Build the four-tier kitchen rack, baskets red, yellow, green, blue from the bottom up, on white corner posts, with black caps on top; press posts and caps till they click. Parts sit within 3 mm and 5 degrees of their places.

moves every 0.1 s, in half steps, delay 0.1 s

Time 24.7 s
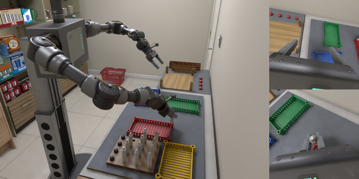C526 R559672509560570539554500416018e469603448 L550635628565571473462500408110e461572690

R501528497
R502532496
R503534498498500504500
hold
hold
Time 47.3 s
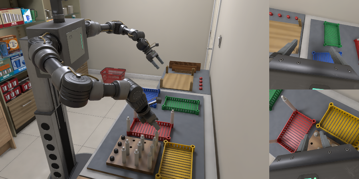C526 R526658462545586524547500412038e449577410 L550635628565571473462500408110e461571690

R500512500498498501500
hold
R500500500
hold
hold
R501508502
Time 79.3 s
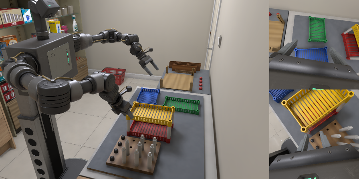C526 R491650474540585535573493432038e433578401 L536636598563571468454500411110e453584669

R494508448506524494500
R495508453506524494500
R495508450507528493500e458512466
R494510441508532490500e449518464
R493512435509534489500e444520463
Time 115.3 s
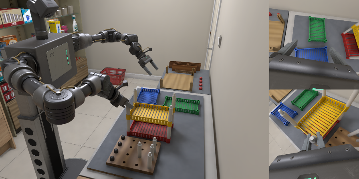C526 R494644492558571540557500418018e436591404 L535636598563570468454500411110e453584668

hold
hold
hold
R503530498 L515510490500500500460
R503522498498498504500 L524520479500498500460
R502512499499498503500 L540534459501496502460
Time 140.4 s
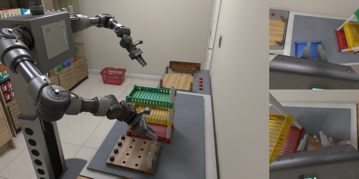C526 R525661450571570507509500400038e428589408 L518622597563571468454501411023e445556674

R518558502
R512554499
R506540498500500500500
R503528501
R502512499
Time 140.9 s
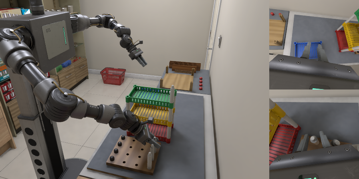C526 R529674450570571507510500400038e431595416 L518623597563571468454501411023e445556674

hold
hold
R498500501500500500462
hold
hold
hold
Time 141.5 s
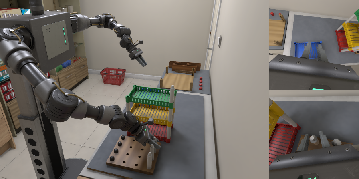C526 R529675450570571507510500400029e431596417 L518623597563571468454501411023e445556674

hold
hold
R500498500
R500488500
R502472499
R502448499
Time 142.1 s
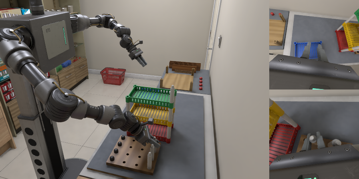C526 R529675450570571507510500400018e431596416 L518623597563571468454501411023e445556674

R500428500e503456469
R498408501
R497398507
R495392521500498500500
R492394534500494500500
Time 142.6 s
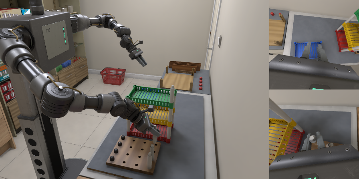C526 R528655451571570507510500400018e431585409 L518623597563571468454501411023e445556674

R489394548501492502500
R489396555499492503500
R487400559498490501500
R489400563500488500500
R497404567501488502500
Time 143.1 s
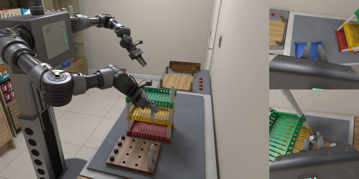C526 R526628462570571511516499401018e435572407 L518623597563571468454501411023e445556674

R508406574501486502500
R525420577500486500500
R543432582500486500500
R561448584500486500500
R572466582500486500500
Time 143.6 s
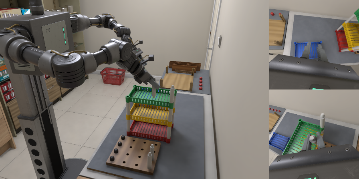C526 R529607481568571520528500404018e446560417 L518622597563571468454501411023e445556674

R582484580500488500500
R588496574499490498500
R588502571499490498500
R581504564501490497500
R561512548
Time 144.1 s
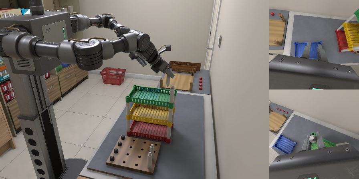C526 R550602501565571526538500407018e457554444 L518623597563571468454501411023e445556674

R542520530
R519526511
R507530500
R501520494
hold
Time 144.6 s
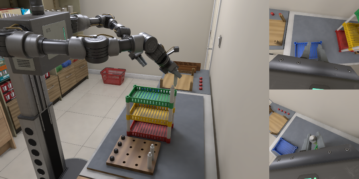C526 R560608509565571528540500408018e460555460 L518623598563571468454501411023e445556674

hold
R498500501
hold
hold
hold
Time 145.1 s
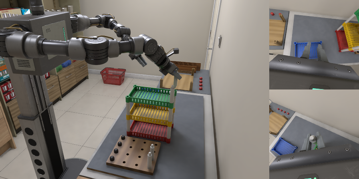C526 R560609509565571528540500408018e460556459 L518623598563571468454501411023e445556674

hold
R501498497
R501498497
hold
hold
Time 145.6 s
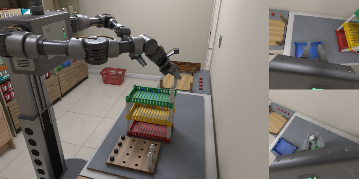C526 R560609508565571528540500408018e460556459 L518623598563571468454501411023e445556674

R499504498
R497510499
R497518499
R500522500
R500528500
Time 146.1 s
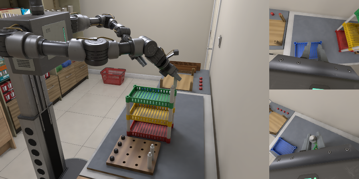C526 R560611508565571528540500408018e460557459 L518623597563571468454501411023e445556674

R500530500
R501532497499500503500
R502532496
R502538496499500506500
R504546495
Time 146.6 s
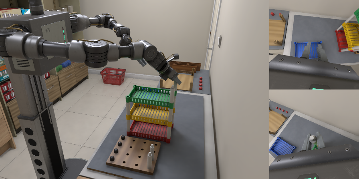C526 R560616508565570529540500408018e460560461 L517622598563571468454501411023e445556674

R504546495497500507500
hold
hold
hold
hold
R502536496498500504500
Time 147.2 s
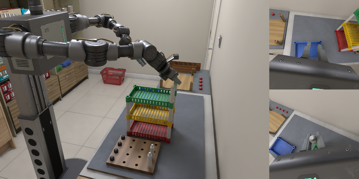C526 R560616508564571529540500409018e460560463 L517622598563570468454501411023e445556674

R502524496
R502514496499500503500
R501504497500500500520
R499502498
hold
